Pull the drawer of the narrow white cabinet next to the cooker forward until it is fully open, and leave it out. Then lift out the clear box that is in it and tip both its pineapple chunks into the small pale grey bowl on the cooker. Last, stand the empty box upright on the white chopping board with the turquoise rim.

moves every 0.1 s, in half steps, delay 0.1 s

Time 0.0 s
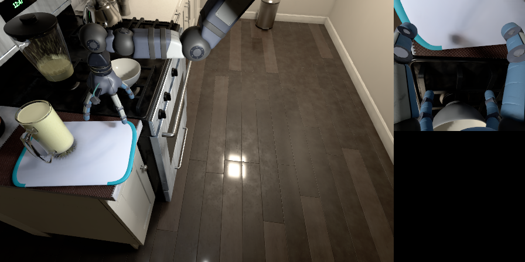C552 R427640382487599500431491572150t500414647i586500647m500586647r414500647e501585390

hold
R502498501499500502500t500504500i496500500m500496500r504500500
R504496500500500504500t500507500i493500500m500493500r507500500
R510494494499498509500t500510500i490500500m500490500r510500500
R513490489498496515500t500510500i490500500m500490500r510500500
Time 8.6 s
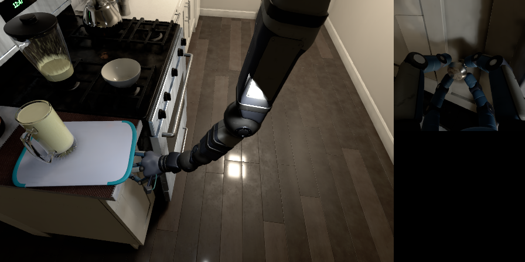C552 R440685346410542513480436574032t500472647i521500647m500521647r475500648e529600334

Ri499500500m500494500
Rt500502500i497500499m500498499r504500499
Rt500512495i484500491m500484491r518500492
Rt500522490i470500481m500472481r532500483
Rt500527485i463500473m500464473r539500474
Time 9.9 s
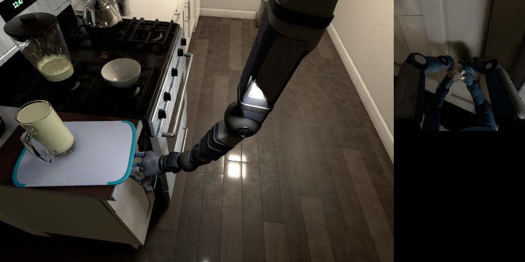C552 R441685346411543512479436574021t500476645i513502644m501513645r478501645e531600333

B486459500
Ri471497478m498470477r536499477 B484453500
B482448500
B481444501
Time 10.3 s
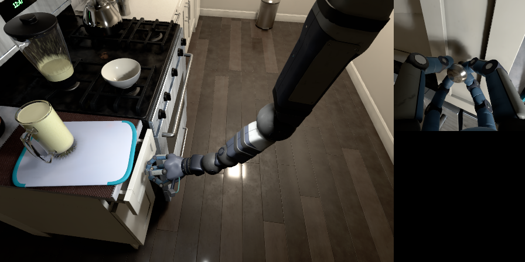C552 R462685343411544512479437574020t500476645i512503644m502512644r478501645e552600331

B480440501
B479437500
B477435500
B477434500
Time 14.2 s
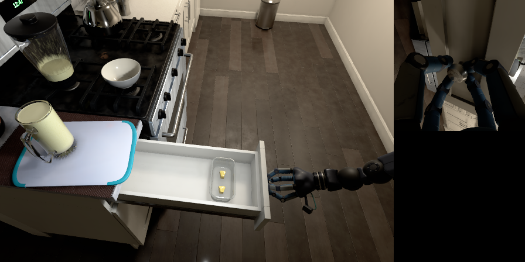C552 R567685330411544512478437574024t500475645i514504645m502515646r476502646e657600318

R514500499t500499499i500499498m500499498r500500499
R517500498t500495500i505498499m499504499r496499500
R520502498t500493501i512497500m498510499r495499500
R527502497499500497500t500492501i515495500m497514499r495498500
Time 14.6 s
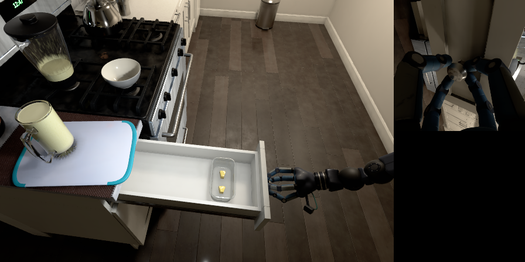C552 R567685330411544512479436574030t500473645i518504645m503518646r474502646e658600318

R533496496499502495500t500496501i513495500m497512499r497499500
R533486496496502495500t500500501i508497501m498508501r499499501
R524468498491504495500t500502501i501500502m500502502
R517452498484510495500t500503500i498501501m500498501
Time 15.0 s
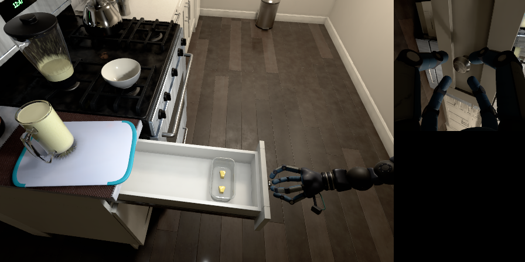C552 R574684329412547512477438575050t500466646i533499645m500532645r469500646e667600317

R508432498477514500500t500503500m501497501r501500500
R500416500473516503500i498500500
R496412500468516502500
R494416494467516501500i499500500m500499500r502500500
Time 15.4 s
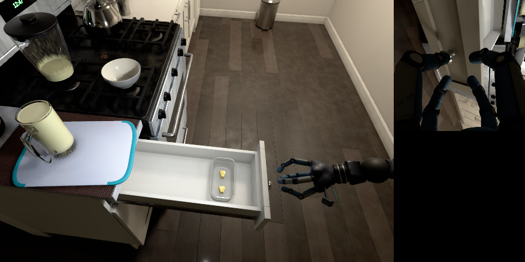C552 R576667329414550512485455588044t500470646i531500647m500530647r470500647e685596315

R492434486466514503500t500501500i498500499m500497499r503500499
R488456481462512501500t500507498i489500496m500489496r511500496
R481478477459510499500t500501500i499500500m500499500r501500500
R476492474457508498500t500505498i492500497m500492497r508500497
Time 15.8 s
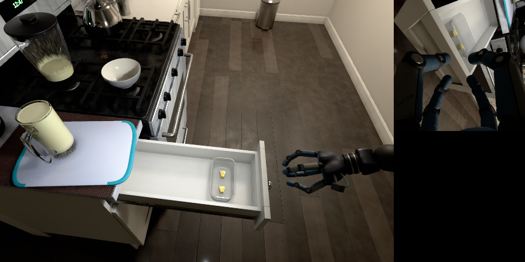C552 R574655325415553506495481598036t500473646i526500645m500525645r475500645e687595312

R476496477458506496500t500498501i503500502m500504502r496500502
R480498479457506494500
R483496481456508492500r495500502
R486494485457508491500
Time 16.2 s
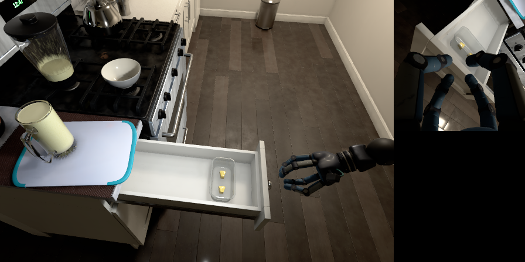C552 R570654321417556495500510600036t500473646i526500646m500525646r475500646e682596310

R490494489459508487500
R496494495460508486500
R502494501462508485500
R504496505469508486500
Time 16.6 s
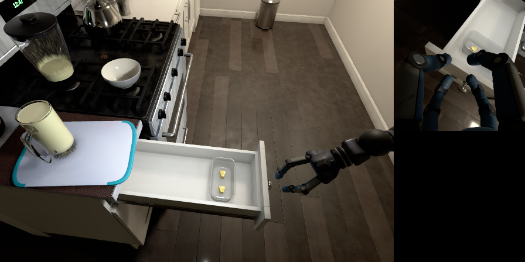C552 R568653318421559482509540591039t500472646i527500646m500528647r473500646e675598308

R505498503478506490500
R505500503486502492500
hold
R501500503498500499500
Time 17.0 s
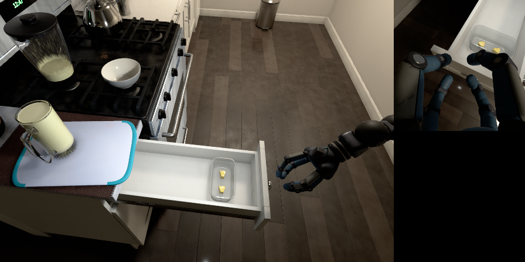C552 R569653318425562475517554582039t500472646i527500646m500528647r472500647e670599309

hold
hold
hold
B504500504
B510500511
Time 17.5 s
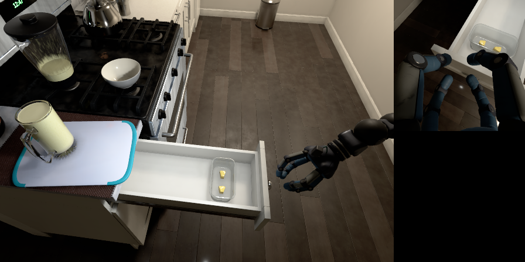C552 R570653319426562474518555582039t500472646i527500646m500528647r472500647e669599309

B518501519
B525501527
B532502535
B539502542
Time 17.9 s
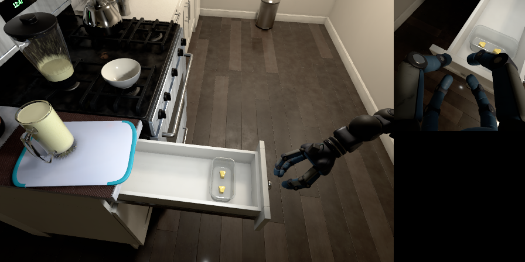C552 R567653321428562470512555583039t500472646i527500646m500528647r472500647e667599320

B545503548
B550504553
B554504559
B559505564
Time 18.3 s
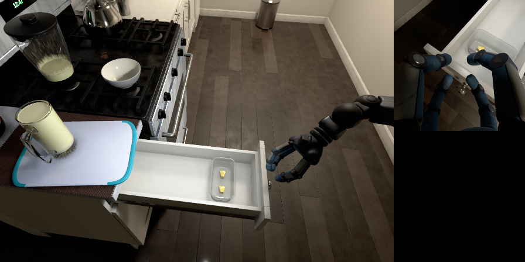C552 R563653326432562460501555584039t500472646i527500646m500528647r472500647e662599336

B563505568
B566506572
B568506574
B569507576
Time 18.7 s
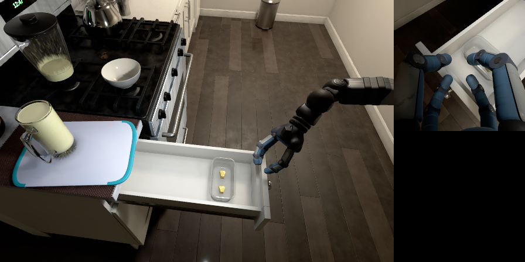C552 R553653333443562446482555582039t500472646i527500646m500528647r472500647e645599369

B570507577
B571507577
B570506575
B568506574
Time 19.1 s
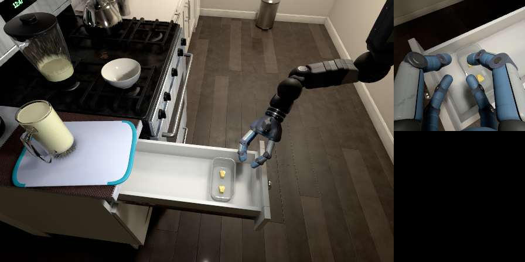C552 R541653337458562434463555575039t500472646i527500646m500528647r472500647e623599394

B566506572
B563506569
B560505564
B555504560
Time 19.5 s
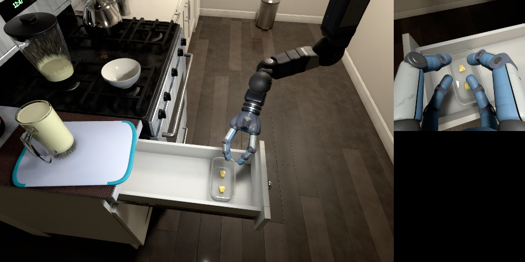C552 R532653338471562427449555567039t500472646i527500646m500528647r472500647e604599408

B550504555
B545503549
B539503542
B533502535
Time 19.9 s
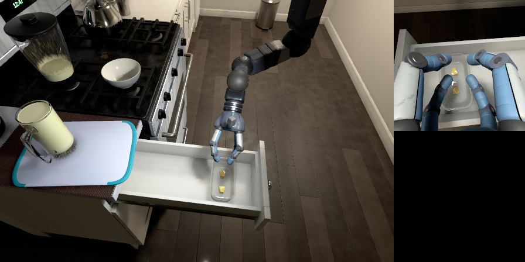C552 R523653338484562423439555557039t500472646i527500646m500528647r472500647e582599418

B526501528
B519500521
B511500513
hold
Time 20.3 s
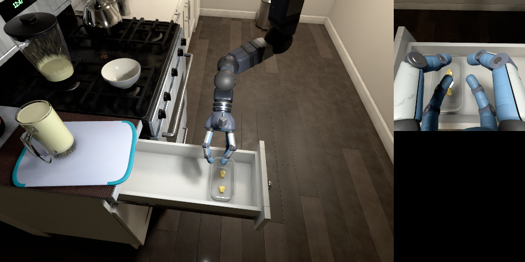C552 R518653337492562422433555551039t500472646i527500646m500528647r472500647e569599423

hold
hold
hold
hold
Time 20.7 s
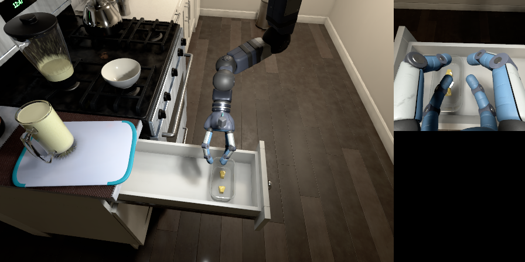C552 R518653337492562422433555550039t500472646i527500646m500528647r472500647e569599423

R498512496t500501499i498500499m500498499r502500499
R496526491501500498500t500505499i493500498m500493498r507500498
R493546484504500498500t500501500i499500500m500498500r502500500
R493566480506502497500t500503499i495500498m500495498r505500498
